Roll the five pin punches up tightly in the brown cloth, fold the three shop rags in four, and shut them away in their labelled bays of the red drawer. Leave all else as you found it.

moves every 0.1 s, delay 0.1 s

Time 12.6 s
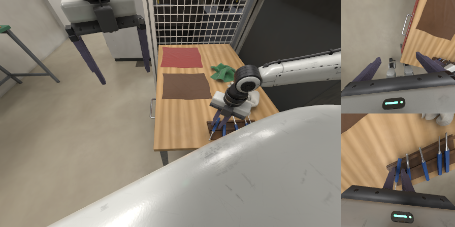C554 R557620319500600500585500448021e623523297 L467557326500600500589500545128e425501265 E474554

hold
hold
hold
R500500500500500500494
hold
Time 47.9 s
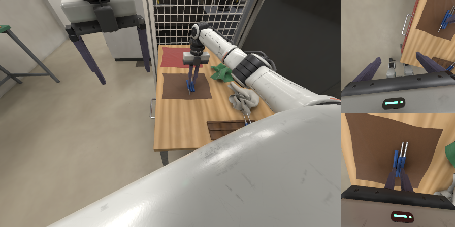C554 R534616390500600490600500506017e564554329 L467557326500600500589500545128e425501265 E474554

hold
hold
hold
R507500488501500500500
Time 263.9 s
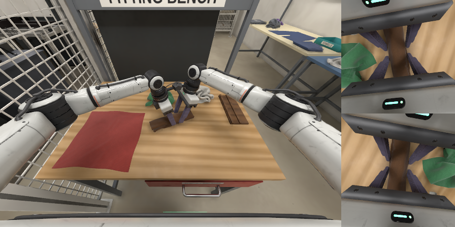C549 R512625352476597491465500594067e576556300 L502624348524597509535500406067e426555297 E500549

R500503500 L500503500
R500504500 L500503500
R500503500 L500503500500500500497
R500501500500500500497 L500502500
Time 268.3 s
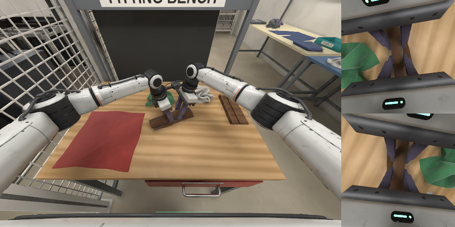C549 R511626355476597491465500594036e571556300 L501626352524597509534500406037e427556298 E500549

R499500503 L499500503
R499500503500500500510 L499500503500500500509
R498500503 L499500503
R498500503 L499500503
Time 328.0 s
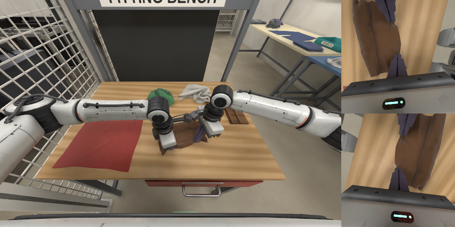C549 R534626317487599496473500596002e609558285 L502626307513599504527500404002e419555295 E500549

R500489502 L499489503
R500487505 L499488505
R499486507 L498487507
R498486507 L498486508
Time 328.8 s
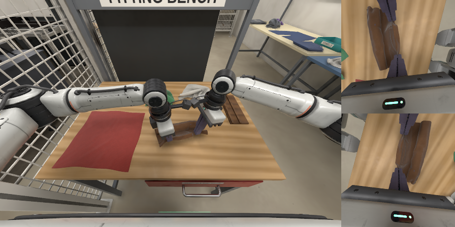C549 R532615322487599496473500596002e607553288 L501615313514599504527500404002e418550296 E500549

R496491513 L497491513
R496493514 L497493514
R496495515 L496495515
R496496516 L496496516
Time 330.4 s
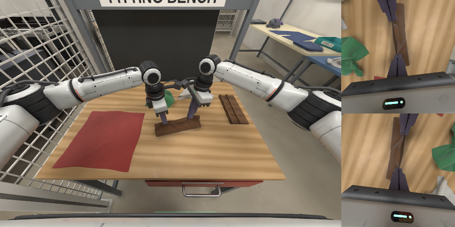C549 R526614344487599496473501596002e591552296 L495614335513599503527500404002e419549297 E500549

R497510509501501500500 L498510509e501499500
R497509508 L498509509e502502500
R498510507 L498509507e503505500
R499509507 L498509507
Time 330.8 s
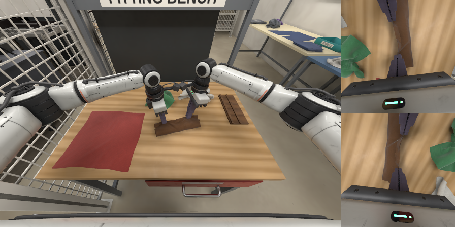C549 R525619348487599496473500596002e587553297 L493619339513599503527500404002e420550297 E500549

R498509508 L498509508
R497510510 L498510509
R497511510 L497511509
R498507506 L498508506
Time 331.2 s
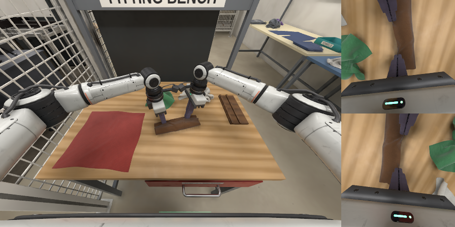C549 R524623351487599496473500596002e583555298 L492623342514599503527500404002e422552297 E500549

hold
R500500500
hold
hold
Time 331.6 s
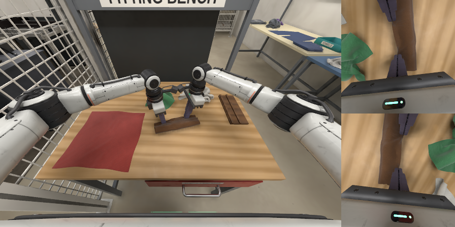C549 R524625353487599497474500596002e582555299 L492625344514599504527500404002e422553297 E500549

R500502501 L500501501
R500503501499500500510 L500503502500500500510
R499502502500500500507 L500503502500500500507
R499501503500500500512 L499501502500500500512
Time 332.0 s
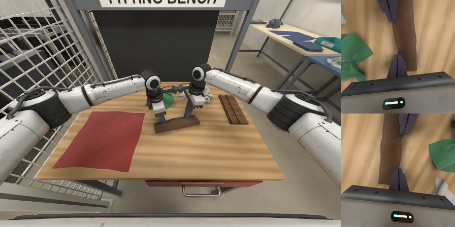C549 R524626353487599496473501596002e581556299 L492626344514599504527500404003e423553297 E500549

R499501503 L499500502
R499500503 L499500503
hold
hold
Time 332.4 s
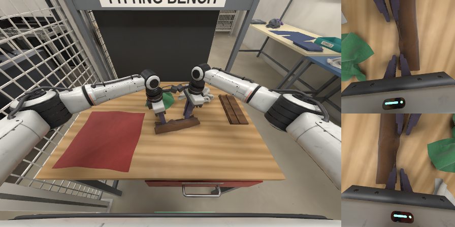C549 R524626354487599496473501596014e580556299 L492626345514599504527500404014e423553297 E500549

hold
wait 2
R500492501500500500505 L499493501500500500503
R499485503501500499510 L498485503500500500506
R499482503 L498482503
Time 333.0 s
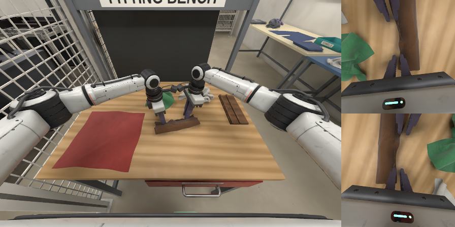C549 R523625354487599496473500596014e580555299 L491625345513599504527500404014e423553297 E500549

R498483501500500499519e499487503 L498483501500500500508
R497487495500500498500e501490502 L493485494
R495491489501500497509 L487487487
R494493485501500497500 L484488483
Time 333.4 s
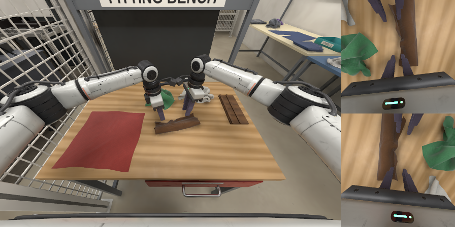C549 R522618354489599497474500596033e579550300 L490617345514599504527500404022e420549297 E500549

R494493485500500497508 L484488483
R495494485500500497500 L485488483
R494495485500500497508 L484488482499500500503
R493500485500500497500 L483489482e476493489
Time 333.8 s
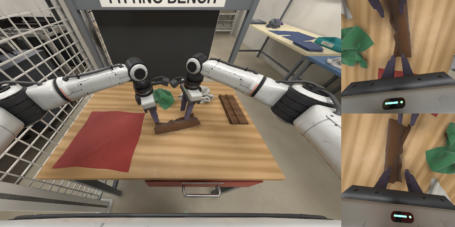C549 R520615348493600498473500596050e581549300 L483612338514599504527501404022e411547294 E500549

R492505484501499497508 L482491482500500498500e476493488
R493508484501500497500 L482492482
R494508486500500497500 L483493483500500498500
R495505491500500498500 L490495490
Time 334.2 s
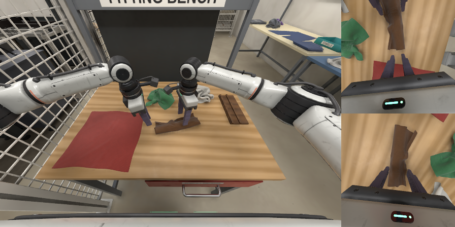C549 R517616341498600500473499596066e581550300 L475607329516599505527500404025e400545288 E500549

R498502497 L497499496
hold
hold
hold
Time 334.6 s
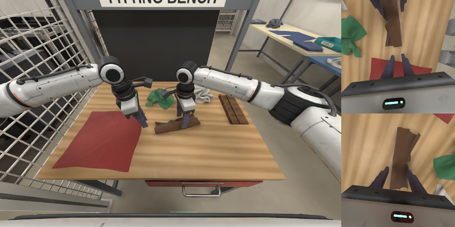C549 R516617339500600500473500596066e580551300 L472606327517598505527500404025e396545286 E500549

hold
hold
R500504500
R500509500
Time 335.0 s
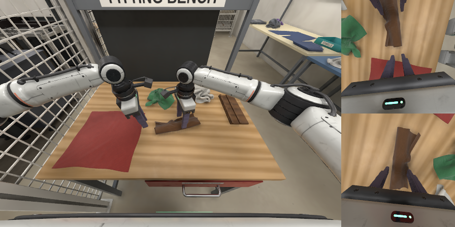C549 R516617339500600500473500596066e580551300 L473606327517598505527500404025e396545286 E500549

R500511499
R500511499
R500511500
R500510500
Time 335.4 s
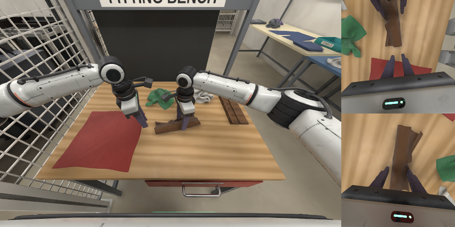C549 R516622339500600500473500596066e580553299 L473606327517598505527500404025e396545286 E500549

R500508500
R500506500
R500506500
R500505500
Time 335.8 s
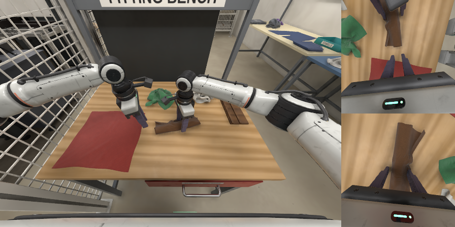C549 R516626338500600500473500596066e580555299 L473606327517598505527500404025e397545286 E500549

R500503500
hold
hold
R500500500500500500494
hold
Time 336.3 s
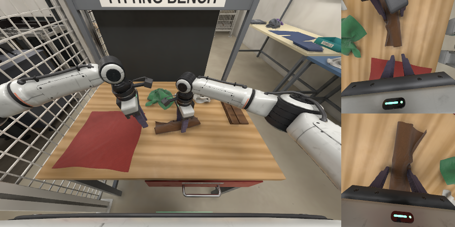C549 R516627338500600500473500596066e580556299 L473606327517598505527500404025e397545286 E500549

hold
hold
R500500500500500500493
hold
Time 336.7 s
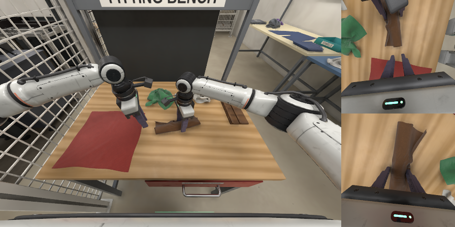C549 R516627338500600500473500596060e580556299 L473606327517598505527500404025e396545286 E500549

R500500499500500500491
R500500499500500500493
hold
hold
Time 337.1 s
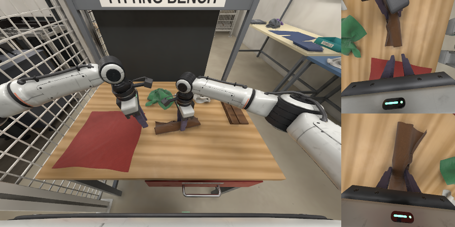C549 R516627338500600500473500596044e580556299 L473606327517598505527500404025e396545286 E500549

R500500500499500500497
hold
R500500500500500500500
hold
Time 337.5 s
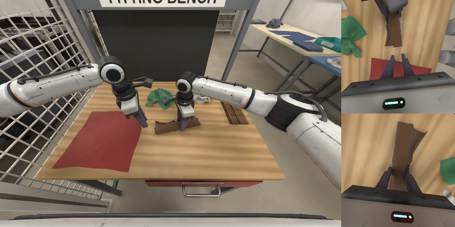C549 R516627338500600499473501596046e579556299 L473606327517598505527500404025e396545286 E500549

hold
hold
R500500500500500500497
hold
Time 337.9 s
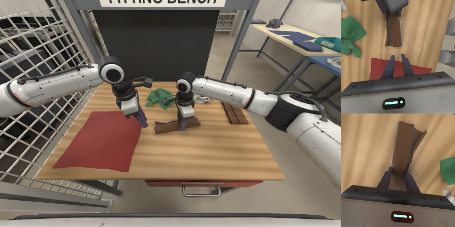C549 R516627338500600500473500596041e580556299 L473606327517598505527500404025e396545286 E500549

R500500500500500500495
hold
R500500500500500500492
hold
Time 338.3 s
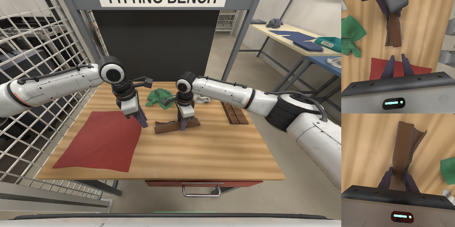C549 R516627338500600500473500596039e580556299 L473606327517598505527500404025e396545286 E500549

hold
R500500500500500500490
hold
R501501499499500500490
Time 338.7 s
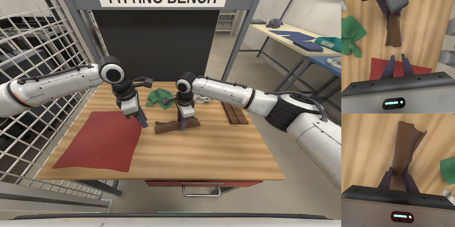C549 R516627339500600501474499596034e580556299 L473606327517598505527500404025e396545286 E500549

R500502499
hold
hold
hold
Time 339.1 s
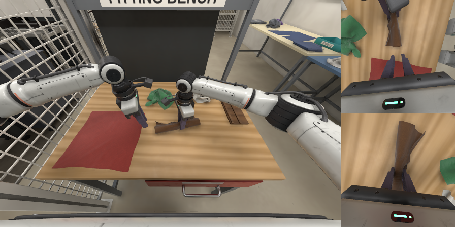C549 R516627338500600500474500596027e580556299 L473606327517598505527500404025e396545286 E500549

R500501500500500500496
R500501500500500500508
hold
hold
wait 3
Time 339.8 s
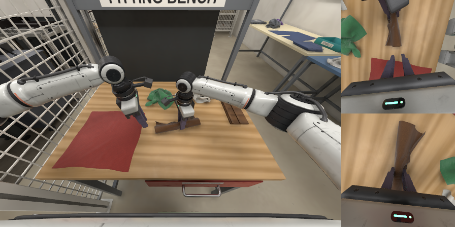C549 R516627338500600500474500596027e580556299 L473606327517598505527500404025e396545286 E500549

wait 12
R500501500500500500507
hold
R500500500500500500506
hold
hold
hold
R503500497
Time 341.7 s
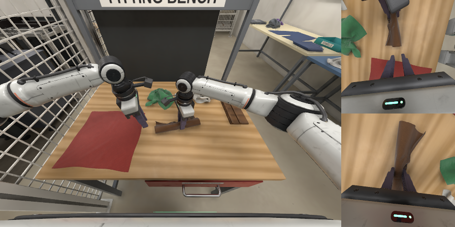C549 R516627338500600500474500596027e580556299 L473606327517598505527500404025e396545286 E500549

R509500491500501500500
R514500486500502500500
R516500484499502500500e520498494
R516500484499502500500
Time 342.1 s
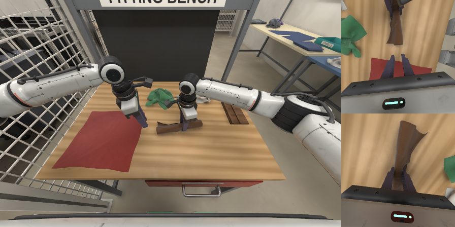C549 R519626335500600501475499597027e585556297 L473606327517598505527500404025e397545286 E500549

R516500485499502500500
R516500484499502500500
R516500484500502500500
R515500485500502500500
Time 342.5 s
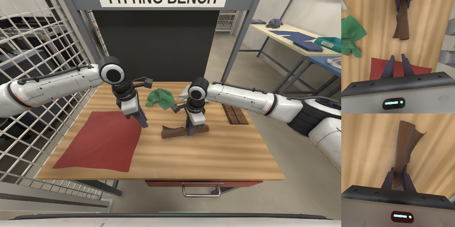C549 R526627328500600500478500598027e594556294 L473606327517598505527500404025e396545286 E500549

R515500485499502499500
R518500486499502499500
R523500488499502500500
R526500489500502500500
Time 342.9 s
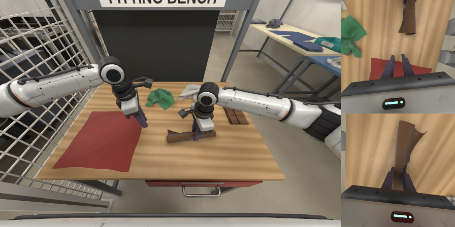C549 R534627322500600500481500598027e602556290 L473606327517598505527500404025e397545286 E500549

R527500490500502500500
R527500490
R527500490499502500500
R527500490
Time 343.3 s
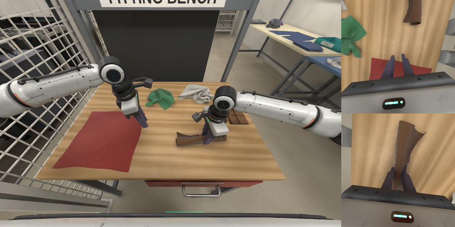C549 R545627317500600500483500599027e612555283 L473606327517598505527500404025e396545286 E500549

R527500490500502499500
R527500490
R527500490500501500500
R527500490499502500500
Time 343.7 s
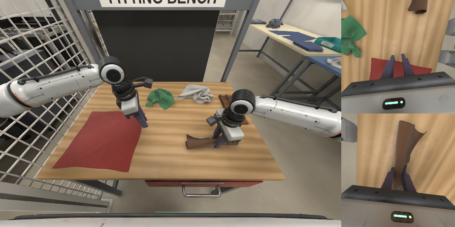C549 R557627313500600500486500599027e621553274 L473606327517598505527500404025e396545286 E500549

R527500490499502500500
R527500490500502500500e516489478
R526500490
R527500490500502500500
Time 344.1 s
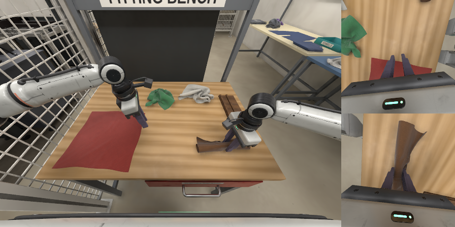C549 R569627308500600500489500599027e629550264 L473606327517598505527500404025e396545286 E500549

R527500490
R522500492499501499500
R511500496
hold
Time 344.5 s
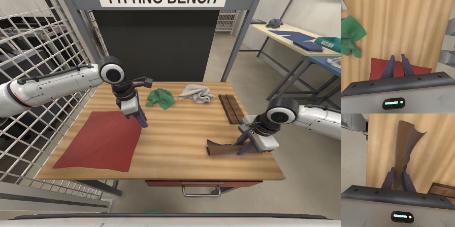C549 R580626305500600500491500600027e635546254 L473606327517598505527500404025e396545286 E500549

hold
hold
hold
hold
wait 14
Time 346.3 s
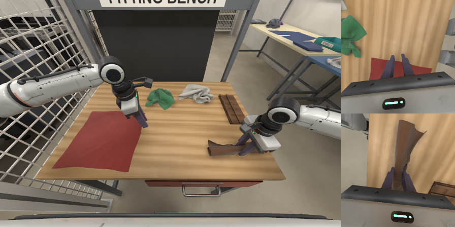C549 R581626304500600500491500600027e635546254 L473606327517598505527500404025e396545286 E500549

hold
hold
hold
hold
R500500500500500500492
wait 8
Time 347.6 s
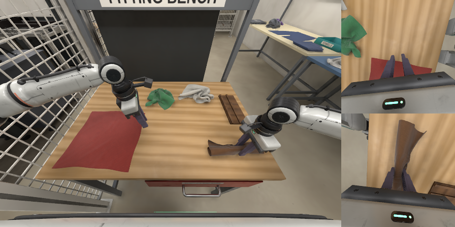C549 R581626304500600500491500600026e635546254 L473606327517598505527500404025e397545286 E500549

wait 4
R500498499
R500497499
R500496500
R500494501
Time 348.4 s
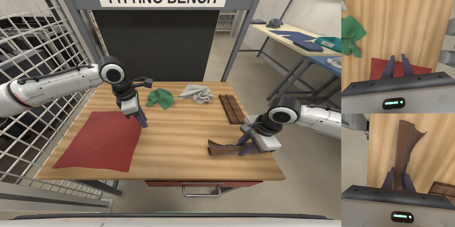C549 R581626304500600500491500600026e635546254 L473606327517598505527500404025e396545286 E500549

R500494500
R500494500
R500492499
R500491497
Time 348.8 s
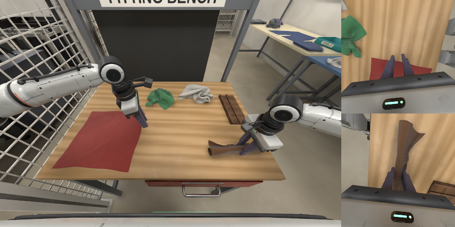C549 R581624304500600499491501600026e635546254 L473606327517598505527500404025e396545286 E500549

R500490496
R500489496
R500490496
R500491496
